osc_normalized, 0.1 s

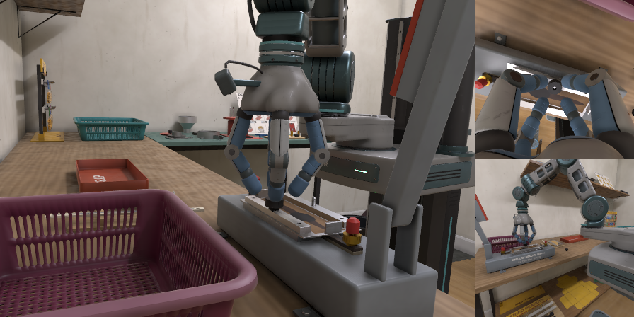R 533 243 115, -1 0 -100, -59 -81 0, 36, tips 0 -28 158, 28 0 157, 0 28 157, -27 0 158. Camera 871 664 230, -54 -83 -15, -84 54 3

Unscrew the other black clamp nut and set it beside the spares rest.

[0.001, 0.000, -0.024, -0.003, -0.005, -0.009, 0.55, 0.000, 0.000, 0.000, 0.000, 0.000, 0.000, 0.000, 0.000, 0.000, 0.000, 0.000, 0.000]
